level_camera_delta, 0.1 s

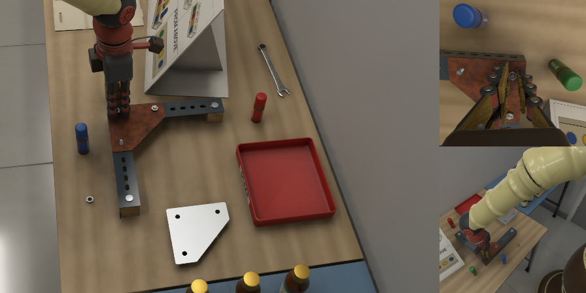R -107 1011 844, 0 100 1, -31 0 95, 12. Camera 1079, 9 80 60, 99 -11 0

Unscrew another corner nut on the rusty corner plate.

R500500501500470500515
